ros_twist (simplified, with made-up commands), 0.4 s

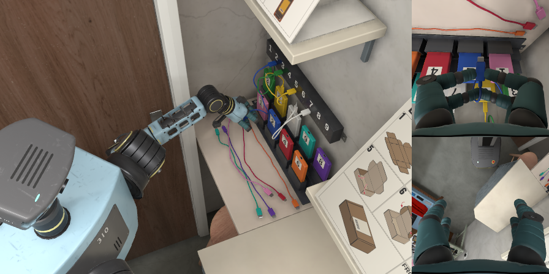R 330 -81 565, 0 0 -100, 0 100 0, 112, tips 19 -66 131, 19 66 131, -19 66 131, -19 -66 131. L 142 704 150, 40 54 -74, -79 61 2, 6, tips 19 11 108, 19 -11 108, -19 -6 108, -19 4 107. Base. Camera 502 -124 1240, -34 50 -80, 87 49 -6

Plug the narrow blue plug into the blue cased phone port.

right_twist: {linear: {x: 0.000, y: 0.000, z: 0.000}, angular: {x: 0.00, y: 0.00, z: 0.00}}
right_gripper: {position: 0.112}
right_thumb: {thumb_x: 0.000, thumb_y: 0.000, thumb_z: 0.000}
right_index: {index_x: 0.000, index_y: 0.000, index_z: 0.000}
right_middle: {middle_x: 0.000, middle_y: 0.000, middle_z: 0.000}
right_ring: {ring_x: 0.000, ring_y: 0.000, ring_z: 0.000}
left_twist: {linear: {x: 0.135, y: 0.091, z: 0.069}, angular: {x: 0.43, y: -0.42, z: -0.10}}
left_gripper: {position: 0.000}
left_thumb: {thumb_x: 0.000, thumb_y: -0.002, thumb_z: -0.006}
left_index: {index_x: 0.000, index_y: 0.000, index_z: 0.000}
left_middle: {middle_x: 0.000, middle_y: 0.000, middle_z: 0.000}
left_ring: {ring_x: 0.000, ring_y: 0.000, ring_z: 0.000}
cmd_vel: {linear: {x: 0.000, y: 0.000}, angular: {z: 0.000}}
